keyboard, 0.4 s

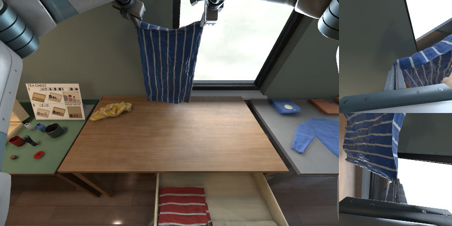R 171 140 794, 0 56 83, 0 -83 56, 2. L -170 140 794, 0 56 83, 92 32 -22, 3. Base. Head 0 45. Camera 1579, 0 71 70, 100 0 0

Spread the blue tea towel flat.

R> f17 w53 i7 x2 L> f17 w52 i7 l1 z2
